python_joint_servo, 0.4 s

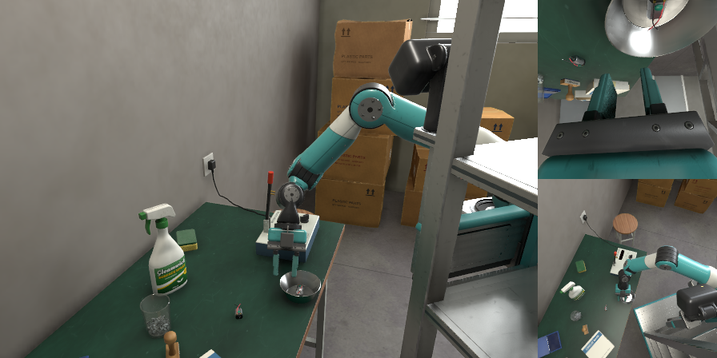R joints -57 60 89 -39 29 98, 369 394 777, -50 24 -83, -37 -93 -5, 34. Torso joints 627. Camera -369 656 1355, 88 -27 -39, -30 -96 -1
arm.servo_j([-0.999, 1.054, 1.555, -0.675, 0.501, 1.710])
arm.gripper.move(0.034)
torso.move(0.627)

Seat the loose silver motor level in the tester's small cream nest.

arm.servo_j([-1.260, 1.139, 1.177, -0.273, 0.784, 1.639])
arm.gripper.move(0.039)
